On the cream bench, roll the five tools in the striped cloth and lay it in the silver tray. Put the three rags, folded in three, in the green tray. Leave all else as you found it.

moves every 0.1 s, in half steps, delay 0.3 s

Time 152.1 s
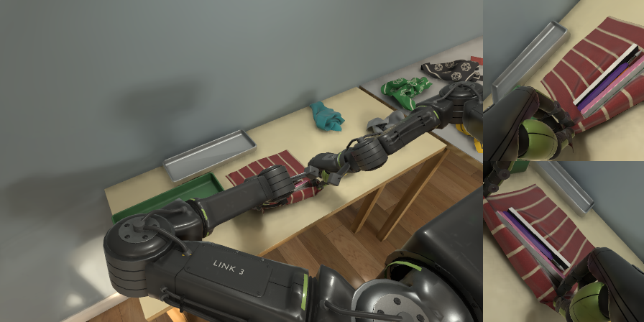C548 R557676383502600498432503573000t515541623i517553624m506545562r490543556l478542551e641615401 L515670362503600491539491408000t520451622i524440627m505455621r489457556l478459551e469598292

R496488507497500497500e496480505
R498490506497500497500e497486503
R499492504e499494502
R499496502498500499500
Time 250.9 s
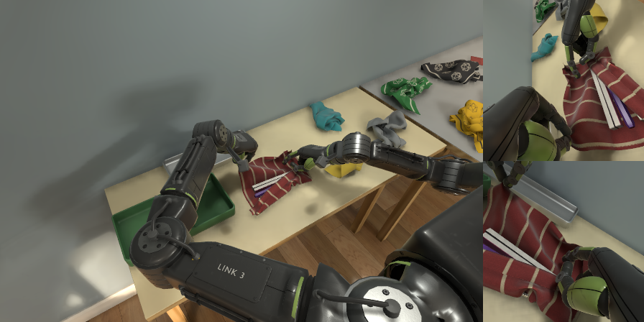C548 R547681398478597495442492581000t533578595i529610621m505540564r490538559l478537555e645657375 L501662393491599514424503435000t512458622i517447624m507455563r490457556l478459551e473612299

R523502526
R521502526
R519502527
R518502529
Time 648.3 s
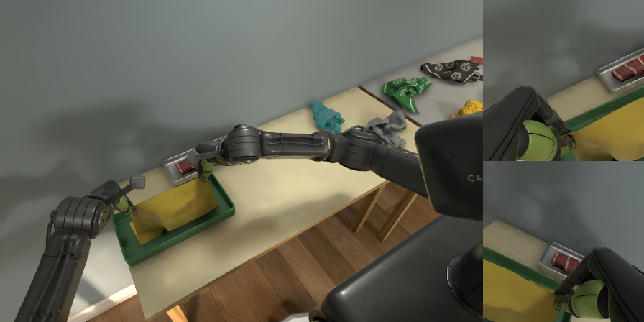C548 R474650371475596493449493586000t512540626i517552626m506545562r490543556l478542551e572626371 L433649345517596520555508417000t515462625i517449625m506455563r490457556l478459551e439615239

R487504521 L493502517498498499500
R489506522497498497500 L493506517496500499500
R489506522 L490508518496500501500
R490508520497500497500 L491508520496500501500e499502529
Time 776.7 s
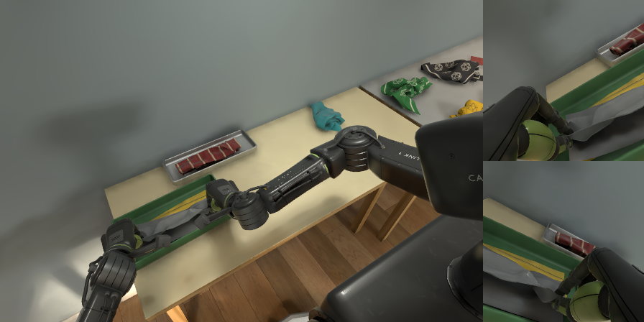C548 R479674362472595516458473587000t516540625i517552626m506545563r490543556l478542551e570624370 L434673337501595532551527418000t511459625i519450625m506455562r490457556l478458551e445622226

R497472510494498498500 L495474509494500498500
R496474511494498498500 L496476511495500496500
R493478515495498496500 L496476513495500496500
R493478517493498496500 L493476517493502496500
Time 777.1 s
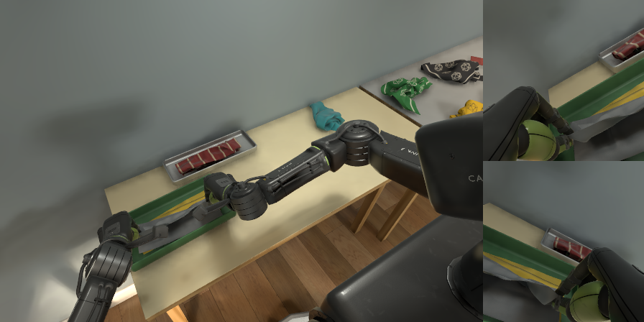C548 R478670363473595514457475587000t516540625i517552626m506545563r490543556l478542551e570621372 L433668339502595530551525418000t511459625i519450625m506455562r490457556l478458551e444621228

R490480518491498495500 L490480520491502495500
R491482520491498495500 L490482520490502497500
R490486520490498497500 L491486520491502495500
R491490520490498497500 L491490520491502495500
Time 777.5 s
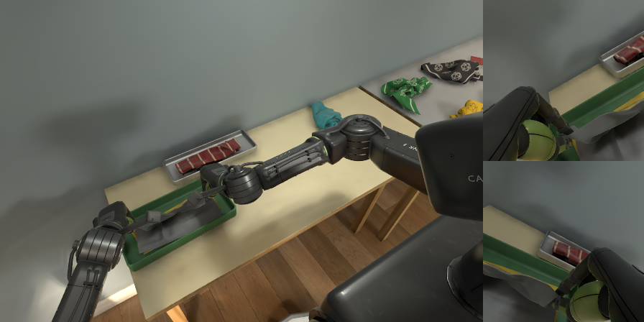C548 R476665366475596509455480587000t516540625i517552626m506545563r490543556l478541551e570618373 L432664342505597526551520416000t511458625i519450625m506455562r490457556l478458551e443621232

R490492520490498497500 L489492522493502496500
R490492520492498500500 L489492522494502494500
R491494520492498500500e492486500 L489494522494500494500
R491496522490498497500e490488497 L490496520493500496500
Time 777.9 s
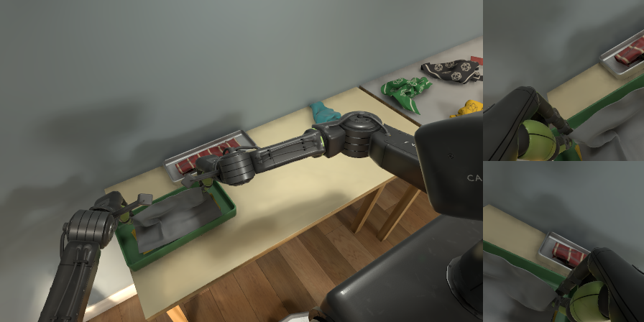C548 R473662372479598501453489587000t516540625i517552626m506545563r490543556l478541551e570616373 L429661346509598518550511414000t511458625i519450625m506455562r490457556l478458551e442623240

R489498522491498495500 L490498520491502495500
R489502522491498495500 L489502522491502495500
R490508520490498497500 L491506522491502495500
R490512520490498497500 L491510522493502496500
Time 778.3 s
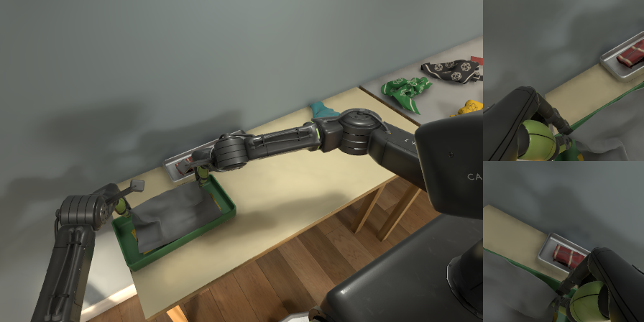C548 R471662376481598495451495587000t516540625i517552626m506545563r490543556l478541551e569614373 L426661350514598513550505414000t511458625i519450625m506455562r490457556l478458551e441624247

R492516518493500496500 L490514518494502498500
R493516515497500497500 L491516514494500498500
R494514511498500499500 L496516511496500499500
R498514508498500499500 L498514508
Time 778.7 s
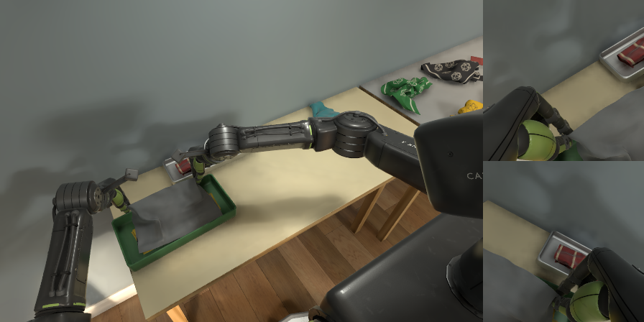C548 R468664380485598487450503587000t516540625i517552626m506545563r490543556l478541551e566614371 L424663355518598506549497413000t511458625i519450625m506455562r490457556l478458551e442625257

R501512504 L499510504
R501506503 L501506503
R502502501 L501502503
L502498501498500499500
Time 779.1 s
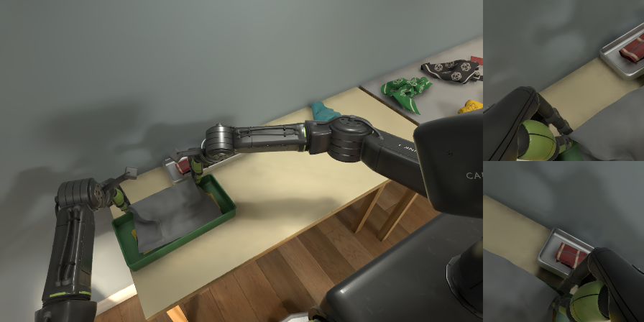C548 R466668383487598485450507586000t516540625i517552626m506545563r490543556l478541551e563615369 L422667358519598503548494413000t511458625i519450625m506455562r490457556l478458551e443626261

hold
hold
L503496499502500501500
R505494497501500503500 L503496497
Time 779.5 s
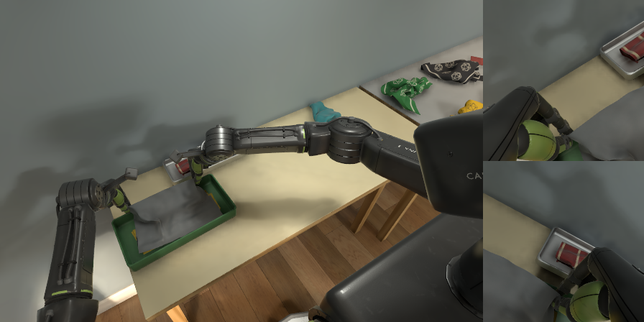C548 R466669384487598485450506586000t516540625i517552626m506545563r490543556l478542551e563616368 L421668358520598503548493413000t511458625i519450625m506455562r490457556l478458551e443627262

R506494495503500503500 L506494495503500503500
R506494495504500501500 L506492494505500504500
R506492494506502502500 L507492492505498504500
R507490492507502504500 L507492492508498502500
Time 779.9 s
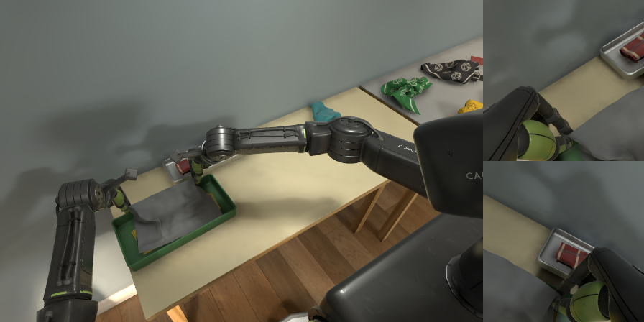C548 R466669383486598486450505587000t516540625i517552626m506545563r490543556l478541551e564616369 L422668358519598504548494413000t511458625i519450625m506455562r490457556l478458551e443627262

R507492492507500504500 L509492492508500502500
R507492492505500504500 L507492490507500504500
R509492490505502504500 L507492490507498504500
R509492490507502504500 L507492490507498504500
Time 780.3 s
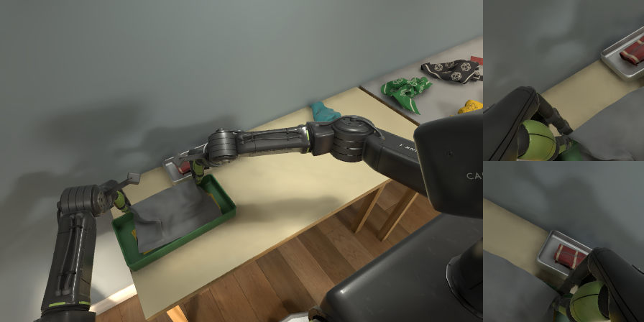C548 R467668382483598490451500587000t516540625i517552626m506545563r490543556l478541551e565616370 L423666357517598509549500413000t511458625i519450625m506455562r490457556l478458551e443627258

R507492490507502504500 L507492490507498504500
R507490490507502504500e503496503 L507492490505498504500
R510492488508502502500e503496503 L508492488506498502500
R510492488506502502500e503496503 L510490488508500502500
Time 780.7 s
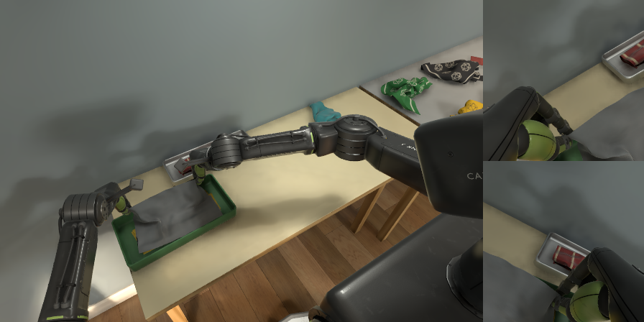C548 R468666380480598495452495587000t516540625i517552626m506545563r490543556l478542551e567616371 L424665355513598514550506413000t511458625i519450625m506455562r490457556l478458551e442627253

R510492488507502504500 L511492487507500504500e497492476
R511494487507502504500 L511494487507498504500
R512498483508502502500 L511498485507498504500
R512500483508500502500 L514500483505498506500
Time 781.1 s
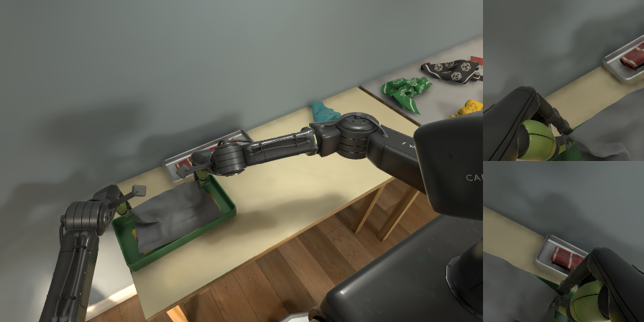C548 R469665378478598500453489588000t516540625i517552626m506545563r490543556l478542551e568616372 L425664353511598519550511414000t511458625i519450625m506455562r490457556l478458551e442627248

R512500481508500502500 L512500481505498506500
R514500481508502502500 L515502480506500506500
R514502481508502502500 L515502480507500504500
R512506481506502502500 L514504481505498504500
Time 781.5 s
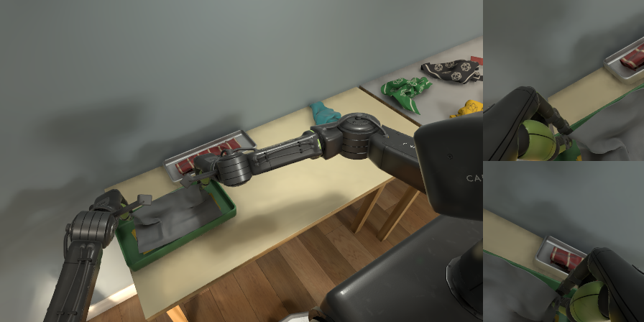C548 R471665375476597506454483587000t516540625i517552626m506545563r490543556l478542551e569616372 L427664350507597524551517416000t511458625i519450625m506455562r490457556l478458551e442625242

R512508481506502502500 L512506481505498504500
R514510481505500504500 L512508481506500502500
R514512481505500504500 L512510483506500502500
R511512485 L514512483
